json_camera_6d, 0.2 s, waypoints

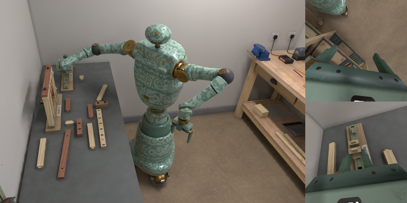R -722 -263 2090, -23 6 97, 97 -9 23, 31. L 172 214 1563, -7 80 59, 76 43 -49, 110. Base. Camera 2021, 7 -80 -60
{"right": {"position": [-0.722, -0.263, 2.090], "rotation": [-0.100, -0.994, 0.034, 0.968, -0.090, 0.234], "gripper": 0.031}, "left": {"position": [0.172, 0.214, 1.563], "rotation": [0.651, -0.415, 0.635, 0.756, 0.430, -0.494], "gripper": 0.110}, "base": [0.000, 0.000, 0.000]}

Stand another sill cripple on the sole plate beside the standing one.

{"right": {"position": [-0.723, -0.259, 2.092], "rotation": [-0.096, -0.994, 0.044, 0.968, -0.083, 0.239], "gripper": 0.000}, "left": {"position": [0.172, 0.214, 1.563], "rotation": [0.651, -0.415, 0.635, 0.756, 0.430, -0.494], "gripper": 0.110}, "base": [0.000, 0.000, 0.000]}
